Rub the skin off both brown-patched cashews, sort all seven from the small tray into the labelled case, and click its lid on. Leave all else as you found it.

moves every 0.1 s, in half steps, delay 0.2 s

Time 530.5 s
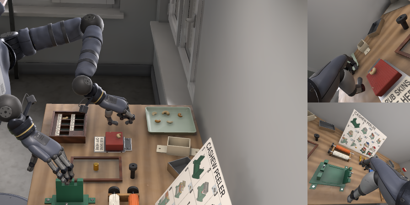C530 R446725529500600500597500477096t515488623i521606624m504606625r487607622l472604602e361725516 L492764653530593520405526518015t517474606i517432607m506456574r490459566l478461559e455694723

L510508522515524473500e499514523
L507506514509516484500e500526524
L502504507504508493500e500520516
hold
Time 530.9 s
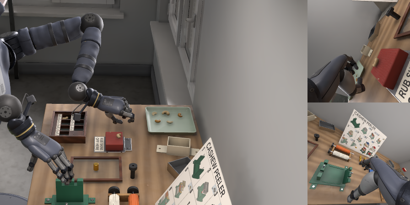C530 R446725529500600500597500477096t515488623i521606624m504606625r487607622l472604602e361725516 L495765658555580524419542541015t517474606i517432607m506456574r490459566l478461559e455695727

hold
hold
hold
L498492496496494507500
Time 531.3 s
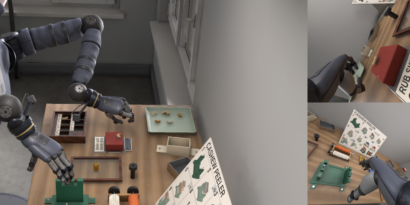C530 R446725529500600500597500477096t515488623i521606624m504606625r487607622l472604602e361725516 L496765659557579524421544544015t517474606i517432607m506456574r490459566l478461559e455697729

L495484488493486515500
L491484477485478527500
L488490471477472536500
L486492467472468542500
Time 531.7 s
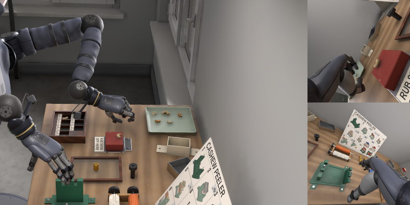C530 R446725529500600500597500477096t515488623i521606624m504606625r487607622l472604602e361725516 L495763657549584524415539536015t517474606i517432607m506456574r490459566l478461559e455696728

L485492466471468543500
L486490467470472541500e503506490
L488492474473478535500e501504498
L492494482479486524500
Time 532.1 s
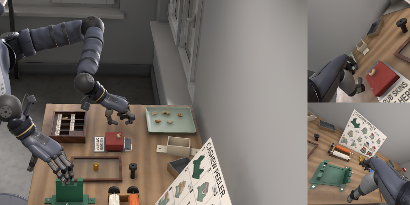C530 R446725529500600500597500477096t515488623i521606624m504606625r487607622l472604602e361725516 L490762650517598512402516509015t517474606i517432607m506456574r490459566l478461559e456698725

L495496488487492515500
hold
L498500499499498502500
hold
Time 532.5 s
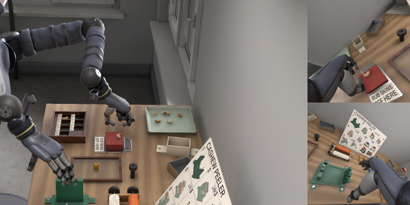C530 R446725529500600500597500477096t515488623i521606624m504606625r487607622l472604602e361725516 L488761645500600500400500498015t517474606i517432607m506456574r490459566l478461559e456699725

hold
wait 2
L501518493
L500534487
L499540489
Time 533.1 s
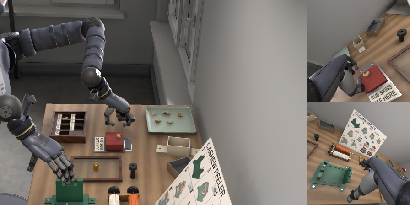C530 R446725529500600500597500477096t515488623i521606624m504606625r487607622l472604602e361725516 L488761645500600500400500498015t517474606i517432607m506456574r490459566l478461559e456699725

L500532494
L498528499
L500522500
L500514500
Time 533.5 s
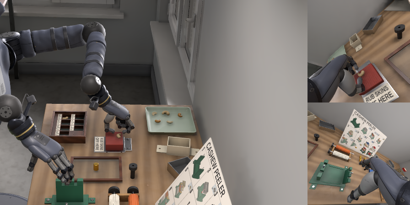C530 R446725529500600500597500477096t515488623i521606624m504606625r487607622l472604602e361725516 L488769643500600500400500498015t517474606i517432607m506456574r490459566l478461559e457703722

hold
hold
hold
Lt501495500i500504500
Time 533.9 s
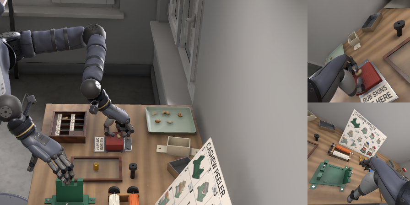C530 R446725529500600500597500477096t515488623i521606624m504606625r487607622l472604602e361725516 L488772643500600500400500498015t517474606i517432607m506456574r490459566l478461559e458705722

hold
Li500505500
Lt500498500i500505500
Li501505500
Lt500498500i501505500
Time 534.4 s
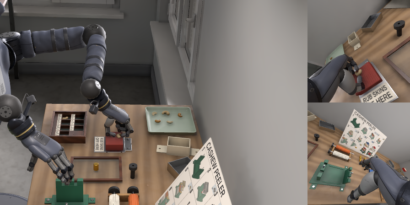C530 R446725529500600500597500477096t515488623i521606624m504606625r487607622l472604602e361725516 L488772643500600500400500498008t518470606i518436607m506456574r490459566l478461559e458705722

Lt500497500i501505500
Lt500497500i500505500
Lt500501500i500501500
Lt500497498i500503498m500500499r500500499l501500499
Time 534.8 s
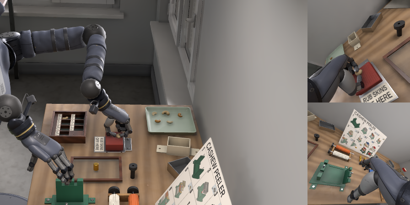C530 R446725529500600500597500477096t515488623i521606624m504606625r487607622l472604602e361725516 L488772643500600500400500498003t517467607i519443608m506456574r490459566l478461559e458705722

Lt501494497i501506497m500500497r500500497l501500497
Lt501493497i501506497
Li501506497m500500497r500500497l501500497
Li501506497m500500497r500500497
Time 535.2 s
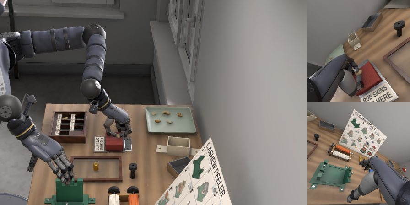C530 R446725529500600500597500477096t515488623i521606624m504606625r487607622l472604602e361725516 L488772643500600500400500498001t517466606i519444608m507456573r490459565l479461558e458705722

Lm500500497l501499498
Lt500494497m500500497r500500497l500500498
hold
Lm500500497r500499497l500500498
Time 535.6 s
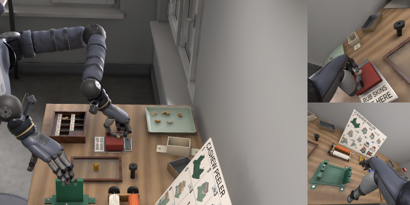C530 R446725529500600500597500477096t515488623i521606624m504606625r487607622l472604602e361725516 L488772643500600500400500498001t518466606i519444608m507456569r490460561l479461555e458705722

hold
Lt501494498i501507497m500500497r500499498
Lm500499498l500499499
hold
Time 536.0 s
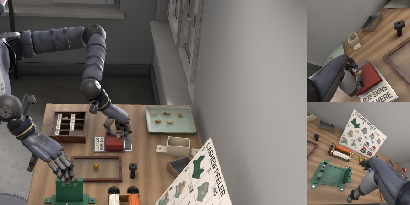C530 R446725529500600500597500477096t515488623i521606624m504606625r487607622l472604602e361725516 L488772643500600500400500498000t517465606i519444608m507456565r490459558l479460553e458705722

Lm500499499r499499499l500499499
hold
hold
hold
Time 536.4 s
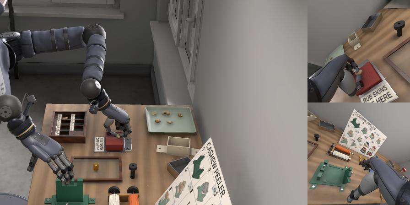C530 R446725529500600500597500477096t515488623i521606624m504606625r487607622l472604602e361725516 L488772643500600500400500498001t517465606i519444608m507455563r490458557l478459551e458705722

hold
hold
hold
hold
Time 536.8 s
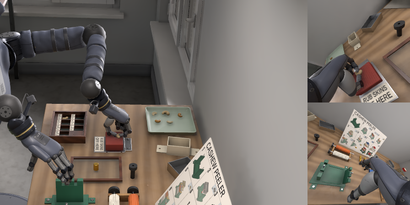C530 R446725529500600500597500477096t515488623i521606624m504606625r487607622l472604602e361725516 L488772643500600500400500498001t517465606i519444608m507455563r490458556l478459551e458705722

hold
hold
hold
hold
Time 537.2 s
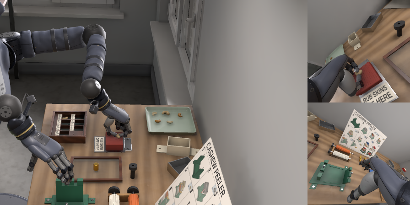C530 R446725529500600500597500477096t515488623i521606624m504606625r487607622l472604602e361725516 L488772643500600500400500498001t517465606i519444608m507455563r490458556l478459551e458705722

hold
hold
hold
L495478503500506500500e495480509
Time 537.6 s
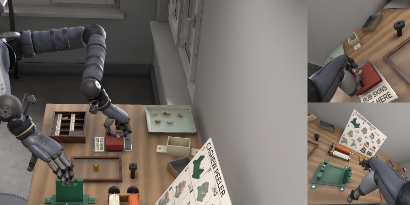C530 R446725529500600500597500477096t515488623i521606624m504606625r487607622l472604602e361725516 L488772643500600500400500498001t517465606i519444608m507455563r490458556l478459551e458705722

L486458507500516500500
L466458515500534500500
L448474527500554500500
L440488530500564500500
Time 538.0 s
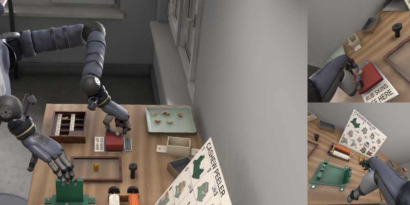C530 R446725529500600500597500477096t515488623i521606624m504606625r487607622l472604602e361725516 L487767644500600500400500503001t517465606i519444608m507455563r490458556l478459551e457701724

L441494529500566500500e470502585
L442498527499566502500e465500581
L442498527499566502500e463502571
L441500529500568500500e462506565
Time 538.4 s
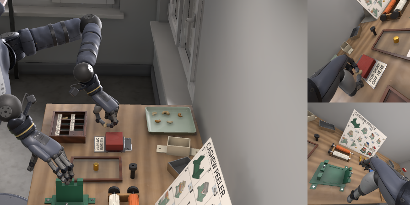C530 R446725529500600500597500477096t515488623i521606624m504606625r487607622l472604602e361725516 L475764649500600500411500545001t517465606i519444608m507455563r490458556l478459551e451701741

L441500529500568500500
L441500529499566502500
L441500526500566503500
L441502526502568501500
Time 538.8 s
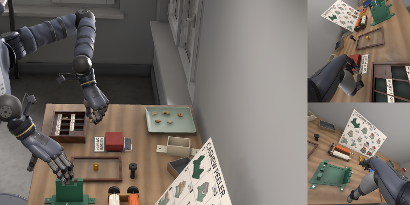C530 R446725529500600500597500477096t515488623i521606624m504606625r487607622l472604602e361725516 L462764655501600500443500582001t517465606i519444608m507455563r490458556l478459551e443702755

L438504529500568500500
L432512534500564500500
L429520534500556500500e479514524
L442524527500538500500e484514518
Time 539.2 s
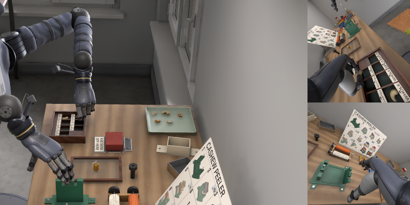C530 R446725529500600500597500477096t515488623i521606624m504606625r487607622l472604602e361725516 L449764661500600500489500599001t517465606i519444608m507455563r490458556l478459551e437704763

L463522518502518501500e490512512
L481516510502506501500
hold
hold
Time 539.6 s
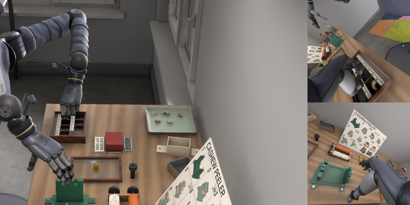C530 R446725529500600500597500477096t515488623i521606624m504606625r487607622l472604602e361725516 L437768666500600500518500598001t517465606i519444608m507455563r490458556l478459551e433707767

hold
hold
hold
hold
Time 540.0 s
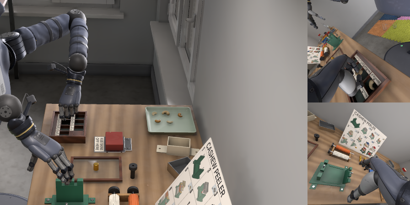C530 R446725529500600500597500477096t515488623i521606624m504606625r487607622l472604602e361725516 L436769667500600500518500598001t517465606i519444608m507455563r490458556l478459551e433708768

L500510500
L500518500
L500522500
L500518500
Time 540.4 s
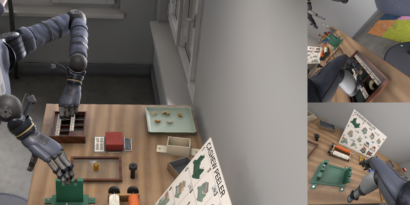C530 R446725529500600500597500477096t515488623i521606624m504606625r487607622l472604602e361725516 L436770667500600500518500598001t517465606i519444608m507455563r490458556l478459551e433708767

L499512502
hold
L500500500
hold
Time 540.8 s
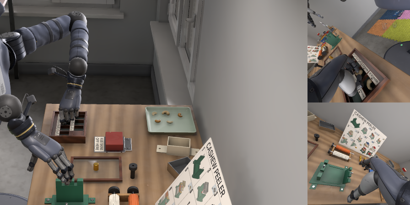C530 R446725529500600500597500477096t515488623i521606624m504606625r487607622l472604602e361725516 L436774667500600500518500598001t517465606i519444608m507455563r490458556l478459551e433710767

Lt501495498i501505497l500499500
Lt500498499i500502499
Lt500501500i500499500l500501500
Lt500502500i500498500l500501500
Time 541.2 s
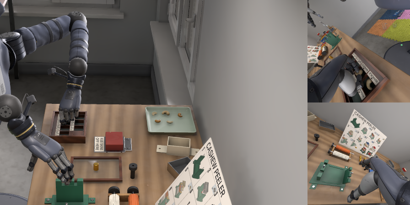C530 R446725529500600500597500477096t515488623i521606624m504606625r487607622l472604602e361725516 L436774667500600500518500598001t517466606i519444608m507455563r490458556l478459551e434710767

Lt500504501i500497499
Lt500505501i499496499
Lt500509501i499489500m500501505r500500503l501500503
Lt500505500i499491500m500502507r500501504l501501503
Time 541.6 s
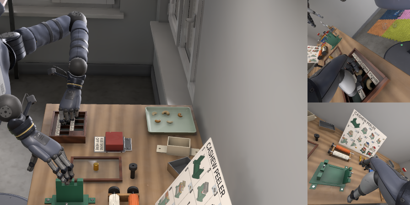C530 R446725529500600500597500477096t515488623i521606624m504606625r487607622l472604602e361725516 L436774667500600500518500598006t517469607i518441608m507455563r490458556l478459551e434710767

Lt500502499m500502508r500502507l501501506
Lt500499499i500499500m500500506
L500496500r500501505l501501504
L503478500m500500502r500500502l500500502
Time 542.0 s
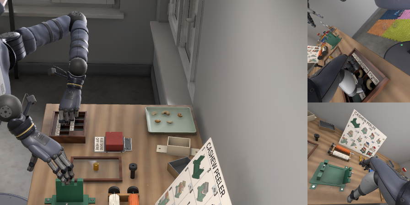C530 R446725529500600500597500477096t515488623i521606624m504606625r487607622l472604602e361725516 L436774667500600500518500598016t517475607i517432608m507457570r490459561l478460555e434710767

L514458502500498500500r500500502
L549454508500494500500l500500501
L586460513500490500500
L611478519500488500500e504492495
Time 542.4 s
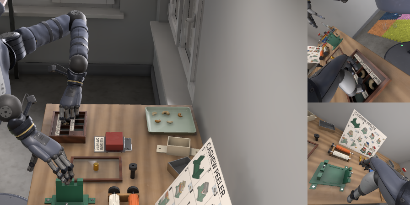C530 R446725529500600500597500477096t515488623i521606624m504606625r487607622l472604602e361725516 L438769667500600500518500598015t517474606i517432608m507457574r490460565l478461559e433708768

L621492519500486500500e512496489
L625498518500484500500e521500479
L625500518500484500500e526502472
L623502519501486498500e528504471
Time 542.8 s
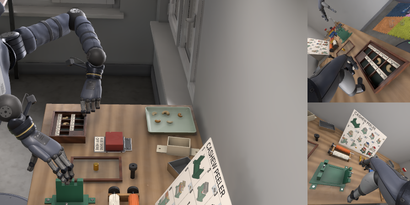C530 R446725529500600500597500477096t515488623i521606624m504606625r487607622l472604602e361725516 L459764671500600500509500600015t517474606i517432608m507457574r490460566l478461560e434707767

L623500519501486498500e531502464
L625502520501484498500e534502458
L625500520501484498500e535504453
L623500519500484497500e537508448
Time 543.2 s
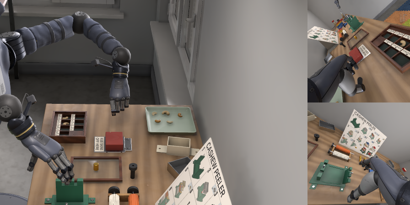C530 R446725529500600500597500477096t515488623i521606624m504606625r487607622l472604602e361725516 L486764675499600500498500600015t517474606i517432608m507457574r490460566l478461560e440708760

L622502518498486499500e543512434
L613508518500488500500
L600514515501490498500
L572518512
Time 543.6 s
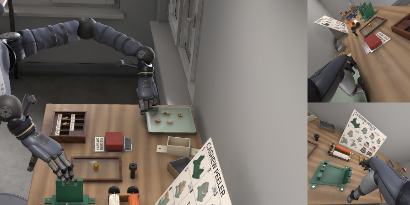C530 R446725529500600500597500477096t515488623i521606624m504606625r487607622l472604602e361725516 L515764679499600499486501599015t517474606i517432608m507457574r490460566l478461560e451710744

L544514507
L520508504501498498500
L506504502
hold
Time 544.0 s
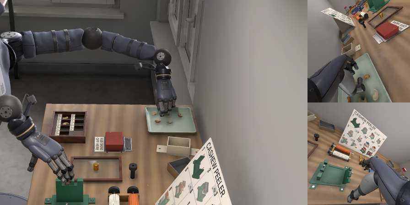C530 R446725529500600500597500477096t515488623i521606624m504606625r487607622l472604602e361725516 L528767681499600499483500599015t517474606i517432608m507457574r490460566l478461560e455714735

hold
hold
hold
hold
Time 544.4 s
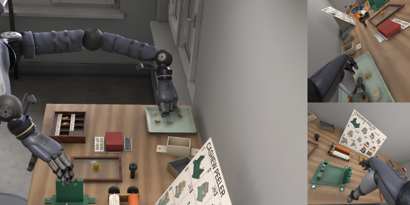C530 R446725529500600500597500477096t515488623i521606624m504606625r487607622l472604602e361725516 L529767682500600500482500598015t517474606i517432608m507457574r490460566l478461560e455714734

hold
hold
hold
hold
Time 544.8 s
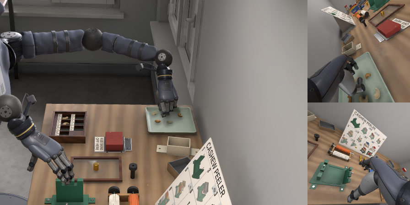C530 R446725529500600500597500477096t515488623i521606624m504606625r487607622l472604602e361725516 L529767682500600500482500598015t517474606i517432608m507457574r490460566l478461560e455714734

hold
hold
hold
hold
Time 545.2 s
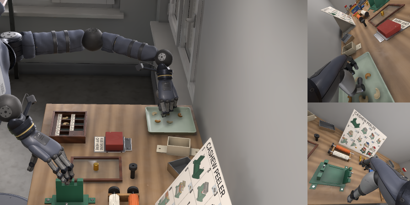C530 R446725529500600500597500477096t515488623i521606624m504606625r487607622l472604602e361725516 L529767682500600500482500598015t517474606i517432608m507457574r490460566l478461560e455714734

hold
hold
hold
hold
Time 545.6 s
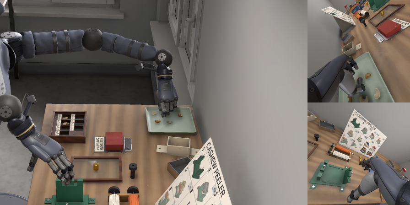C530 R446725529500600500597500477096t515488623i521606624m504606625r487607622l472604602e361725516 L529767682500600500482500598015t517474606i517432608m507457574r490460566l478461560e455714734

hold
L493518499500498500500
L486538498
L487542500500498500500
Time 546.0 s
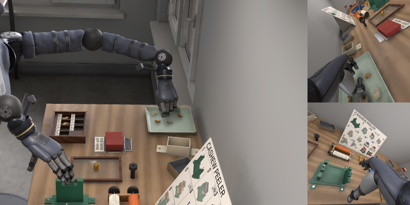C530 R446725529500600500597500477096t515488623i521606624m504606625r487607622l472604602e361725516 L529767682500600500482500598015t517474606i517432608m507457574r490460566l478461560e455714734

L493536499
L497530500e499510502
L500526500e500508497
L500514500e503506497
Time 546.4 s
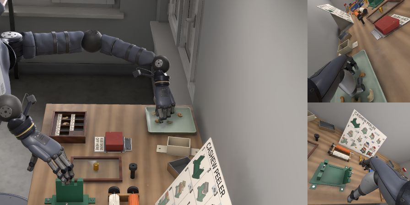C530 R446725529500600500597500477096t515488623i521606624m504606625r487607622l472604602e361725516 L527775681500600500481500598015t517474606i517432608m507457574r490460566l478461560e454717737

hold
hold
hold
hold
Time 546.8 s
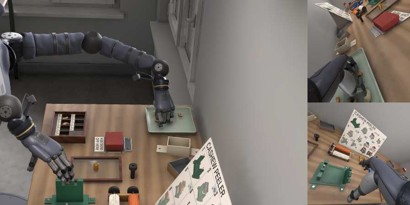C530 R446725529500600500597500477096t515488623i521606624m504606625r487607622l472604602e362725516 L527779681500600500481500598015t517474606i517432608m507457574r490460566l478461560e454719736

hold
Lt500498500i500503500
Lt500495500i500505500
Li500505500
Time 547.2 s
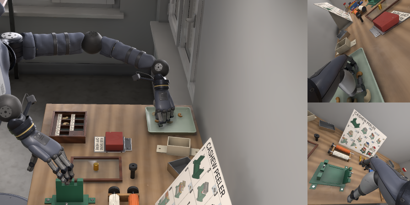C530 R446725529500600500597500477096t515488623i521606624m504606625r487607622l472604602e362725516 L527779681500600500481500598015t517474606i517432608m507457574r490460566l478461560e454719736

Li500505500
Li500505500
L500500500t500498500i500505500
Lt501497500i501505500
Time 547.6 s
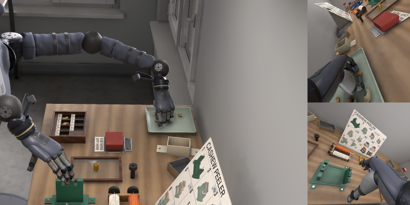C530 R446725529500600500597500477096t515488623i521606624m504606625r487607622l472604602e362725516 L527779681500600500481500598007t517469606i518438608m507457574r490460566l478461560e454719736

Lt501497500i501505500
Lt500501500i500501500
Lt500499498i500502498r500500499l501500499
Lt500496497i500504497m500500497r500500497l501500497
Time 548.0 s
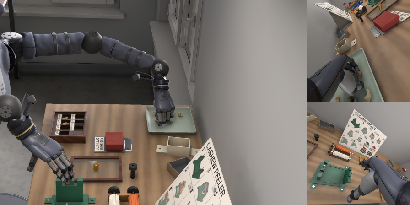C530 R446725529500600500597500477096t515488623i521606624m504606625r487607622l472604602e362725516 L527779681500600500481500598002t518467607i519443608m507457574r490460566l478461560e454719736

Lt501494497i501505497
Lm500500497r500500497l501500497
Lt500495498i501506498m500500497r500500497l501499497
Lm500500497
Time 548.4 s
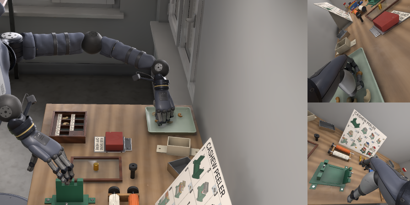C530 R446725529500600500597500477096t515488623i521606624m504606625r487607622l472604602e362725516 L527779681500600500481500598001t518466605i519443607m507457571r490460564l479461557e454719736

Lt500495498m500500497r500500497l500500498
Li501506497m500500497l500500498
Lm500500497r500499497l500500498
hold
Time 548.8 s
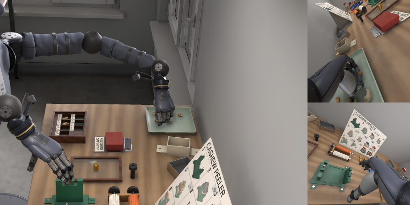C530 R446725529500600500597500477096t515488623i521606624m504606625r487607622l472604602e362725516 L527779681500600500481500598000t518466606i519444608m507457568r490460560l479460554e454719736

Lm500499498r500499498l500499499
hold
hold
Lm500499499r500499499l500499499
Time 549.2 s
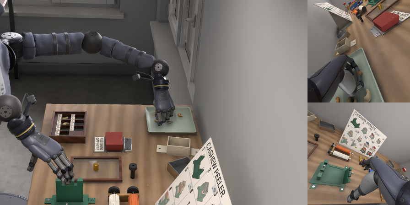C530 R446725529500600500597500477096t515488623i521606624m504606625r487607622l472604602e362725516 L527779681500600500481500598001t518466606i519444608m507456565r490459558l479460552e454719736

hold
hold
Lr499498499
hold
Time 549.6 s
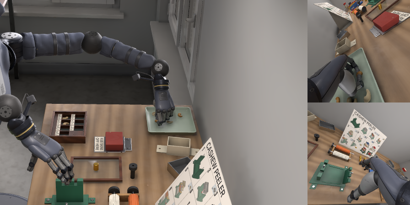C530 R446725529500600500597500477096t515488623i521606624m504606625r487607622l472604602e362725516 L527779681500600500481500598001t518466606i519444608m507455563r490458557l478459551e454719736

hold
hold
hold
hold
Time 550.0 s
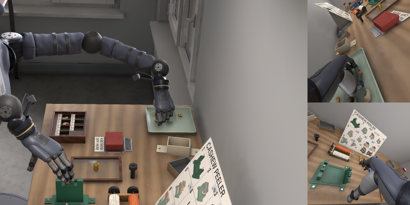C530 R446725529500600500597500477096t515488623i521606624m504606625r487607622l472604602e362725516 L527779681500600500481500598001t518466606i519444608m507455563r489457556l478458551e454719736

hold
hold
hold
hold
